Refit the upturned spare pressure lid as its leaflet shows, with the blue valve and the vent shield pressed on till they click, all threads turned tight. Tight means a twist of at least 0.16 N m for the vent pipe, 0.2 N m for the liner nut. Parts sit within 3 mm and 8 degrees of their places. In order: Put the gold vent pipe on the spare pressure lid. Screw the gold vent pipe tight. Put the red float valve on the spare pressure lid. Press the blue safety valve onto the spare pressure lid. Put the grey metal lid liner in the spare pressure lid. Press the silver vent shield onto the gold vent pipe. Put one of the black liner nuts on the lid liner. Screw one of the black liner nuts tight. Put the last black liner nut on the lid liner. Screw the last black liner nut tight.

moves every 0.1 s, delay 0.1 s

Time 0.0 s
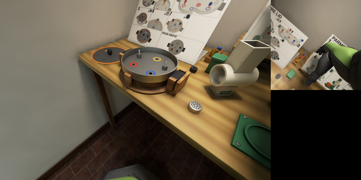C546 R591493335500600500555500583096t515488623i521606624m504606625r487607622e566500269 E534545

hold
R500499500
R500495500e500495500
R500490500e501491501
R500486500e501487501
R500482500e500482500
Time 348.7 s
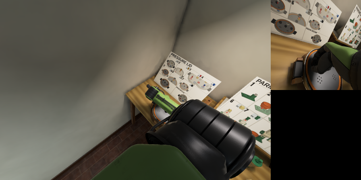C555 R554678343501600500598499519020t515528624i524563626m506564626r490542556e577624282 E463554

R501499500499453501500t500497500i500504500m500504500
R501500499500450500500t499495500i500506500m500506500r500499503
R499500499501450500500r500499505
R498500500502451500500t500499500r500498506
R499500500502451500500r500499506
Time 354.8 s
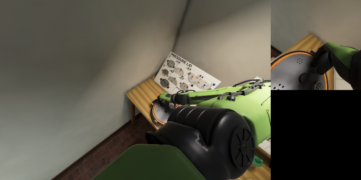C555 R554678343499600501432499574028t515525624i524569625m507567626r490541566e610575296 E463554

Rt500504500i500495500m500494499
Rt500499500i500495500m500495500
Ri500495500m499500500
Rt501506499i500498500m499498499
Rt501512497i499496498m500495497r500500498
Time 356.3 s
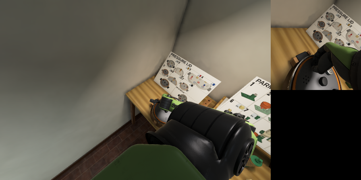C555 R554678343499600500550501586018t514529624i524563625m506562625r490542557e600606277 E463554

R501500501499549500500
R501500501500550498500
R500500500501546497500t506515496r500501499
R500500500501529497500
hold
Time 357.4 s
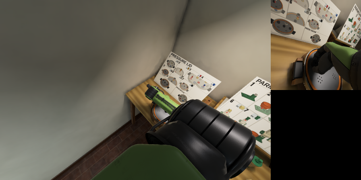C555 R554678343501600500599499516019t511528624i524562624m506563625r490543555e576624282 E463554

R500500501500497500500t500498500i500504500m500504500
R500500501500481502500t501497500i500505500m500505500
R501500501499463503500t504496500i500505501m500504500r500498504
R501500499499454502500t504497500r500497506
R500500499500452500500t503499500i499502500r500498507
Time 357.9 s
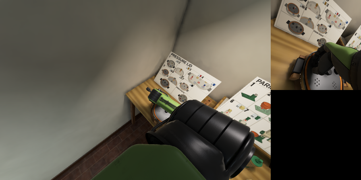C555 R555678343499600499587501549031t512524624i524569625m506570625r490542558e583621279 E463554

R498500500501451500500t502500500i499501500r500499506
R498500500502454499500
R498500499501471500500r500500502
Rr500500501
Rr500500501
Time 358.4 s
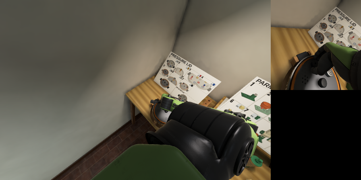C555 R554678343500600500535500594032t514523624i524570625m506570625r490540565e601605277 E463554

R499500500500500500500
hold
hold
hold
hold
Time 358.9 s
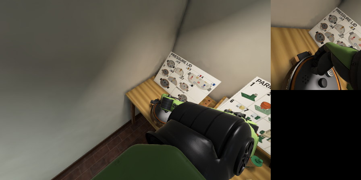C555 R554678343500600500535500594032t514523624i524570625m506570625r490540566e601604277 E463554

Rt501504500i500495500m500495500
hold
Ri500495500m500495500
Rt500498500i500495500m500495500
Ri500495500m500495500
Ri500495500m500498500
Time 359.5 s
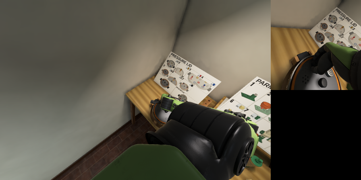C555 R554678343500600500535500594023t515526624i524564625m506564625r490540566e601604277 E463554

Rt501506499i500497499m500497498
R500499499t502520495i499491497m500491496r500500498
Rt503531489i497485494m499485493r500500497
Rt503533487i497483493m499484492r500500497
R500499500500503500500t503534487i497482493m499483492r500500497
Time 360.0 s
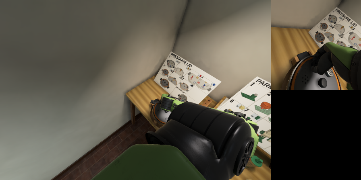C555 R554678343500600500535500594018t515528624i524561625m506561625r490540563e601604277 E463554

R500499499500508500500t503534486r500500497
R500500499500511500500m499483492r500500497
R500500499500513500500r500501497
R500499499500513500500t503530488i497485494m500483492r500501497
R501500499500513500500t504523492i497489496m501487494r500501497
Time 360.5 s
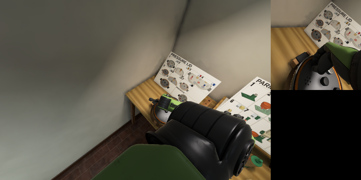C555 R554678343499600499550501586017t513529624i524559625m505562625r490541559e598608276 E463554

R501500499500513500500t505527490i497488495m500484493r500501498
R500500499499514500500t507531488i497486494m498483492
R500500499499514500500t508534486i497485494m498481491r500501499
R500499499500513500500t509533486m498480490
R500499499500513500500t510533486
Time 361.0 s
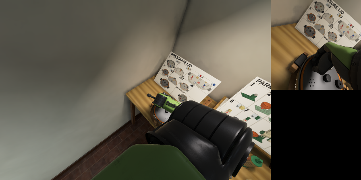C555 R554678343499600499570502572016t510529623i524557624m507562625r490543556e593614276 E463554

R500500499500514500500t511533486
R500500498500514500500
R500499498500514500500
R499499498500514500500t512533486
R499500498500514500500
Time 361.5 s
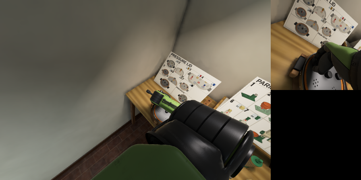C555 R554678343499600499585502553016t510529623i523557624m505563625r490543556e587618278 E463554

R499499498500514499500
R499499497500514499500
R499500498500511499500t513533485m500479489
R500499498500506500500
hold
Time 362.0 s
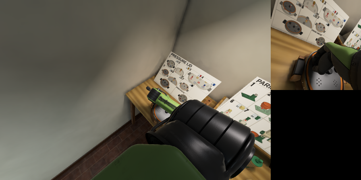C555 R554678343500600499594501535015t511529623i523556624m507563625r490543556e581622280 E463554

hold
R499500499500501500500
R500499498t507518495i499494498m498488496
R501499496t500499500i500500501m500499500
Rt500498500i500501500m500501500
R501500496t500498499i499502499m500502499
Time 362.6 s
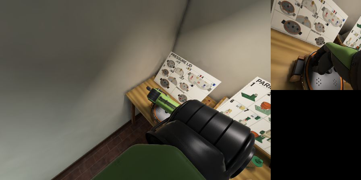C555 R555678342500600500594500534019t511527624i524558625m509564626r490543556e581622280 E463554

R501500497500492500500t500497499i499503499m500503499
R501500498499476501500t501494500i500509499m500507499r500499502
R500500499499464501500t502496501i500510500m499505500r500499505
R499499499500460501500t503499501i500509500m498502500r500499506
R499500500501460500500i500503501r500499506
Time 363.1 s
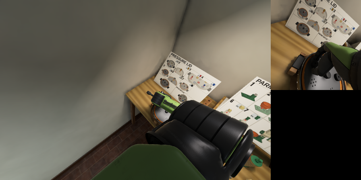C555 R555678342499600499576501565033t513522624i524569625m508571625r490542559e589617277 E463554

R499500500501460500500r500499505
R498500500501469500500
R498500499501484500500r500499502
hold
Rr500500501
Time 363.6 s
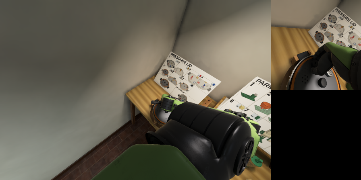C555 R554678342500600500535500594033t514523624i524570625m507571625r490540566e602603277 E463554

Rt501500500
R500500500500500500500t501504500i500495500m500495500
hold
Ri500495500m500495500
Rt500503500i500495500m500495500
Ri500495500m500495500
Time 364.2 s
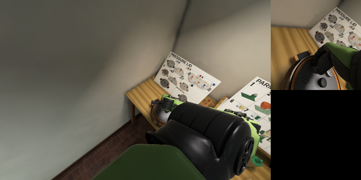C555 R554678342500600500535500594024t515526624i524565625m507566625r490540566e602603277 E463554

Rt500503501i500494500m499500500
Rt500506499i499496499m499496499r500500499
Rt502521493i498490496m499489495r500500497
Rt503527490i497488495m500486494
Rm500488494r500500497
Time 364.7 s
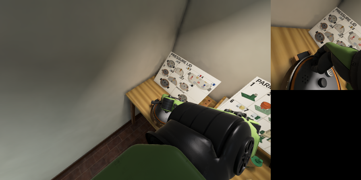C555 R555678342500600500535500594018t515529624i524561625m506562625r490540564e602603277 E463554

R500499500500503500500t503527490i498486495m500486494r500500497
R500500500500508500500r500500497
R500500500500512500500r500500497
R500500500500514500500
R500500500500514500500t505529489i496486495m499485494r500501497
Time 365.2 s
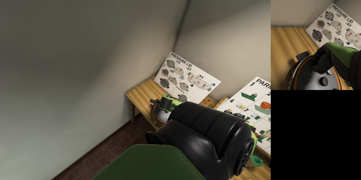C555 R555678342500600499546501589017t513529624i525560625m507562625r490540560e600606276 E463554

R501500500500513500500t507532486i496485494m499483492
R501500499500513500500t509535484i496483493m498481491r500501498
R501500499500514500500t510537482i496482492m498480490r500501499
R501500498500514500500t511536483r500501499
R501500498499514500500t513536483r500501499
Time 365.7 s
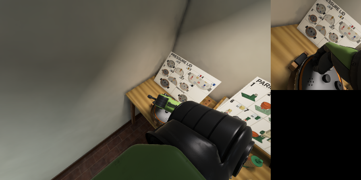C555 R555678342499600499566501575016t509530623i524560625m506563625r490542557e595612276 E463554

R501500498499514500500
R500500498500514500500t515536483
R500500498500514500500
R500499498500514500500t517537483m497479490
R500499498500514499500t519537482
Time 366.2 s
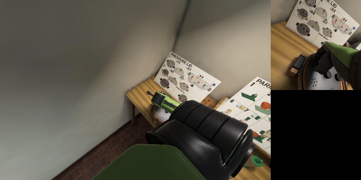C555 R555678342498600500582502557015t507531623i524559625m508563625r490543556e589617277 E463554

R499500498499514499500
R499499499500514499500t519537482i496481492m502484492
R499499500500514499500t519536482i496479491m503487493
R498499500500511500500
hold
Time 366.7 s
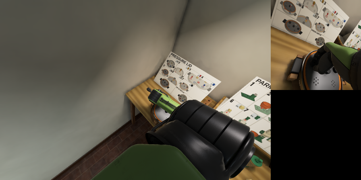C555 R555678342500600499593500536011t512532623i525562625m506555623r490543556e583621279 E463554

R498500503500502500500i494475489m499498500
R499500503i494473488m500505504
Rt514532484i491475488m500499499
Rt513528488i491475489
Rt506513496i500488496m500498499
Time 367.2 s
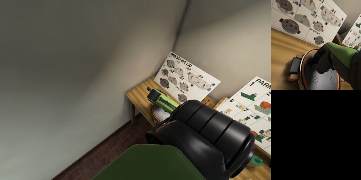C555 R555678342500600499594500533005t513535622i523562625m506547619r490543556e582622280 E463554

Rt501500500i508499500m500502502
Rt499498499i509503500m500504502
Rt499497500i504503500m500505501
Rt501496500i502503500m500505501
Rt503491501i500508500m500515503r500499503
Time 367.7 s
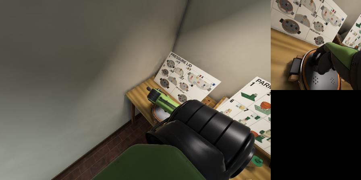C555 R555678342500600499594500533012t511531623i529564625m506550620r490543556e581622279 E463554

Rt504489501i498507500m500521504r500499505
Rt503491501i497504500m500522504r500499505
Rt501498501i496501500m501509502r500499506
Rm501501501r500499505
R499499502i498500500
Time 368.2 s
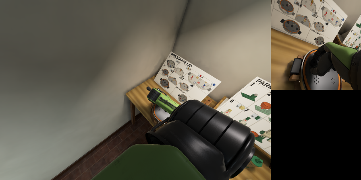C555 R555678342500600499594500533037t515521624i525572625m506574625r490541563e581622280 E463554

R497499505m500498500
R498499506500486501500r500500501
R499500503500468501500
R501500500500457501500
R500500499501454500500
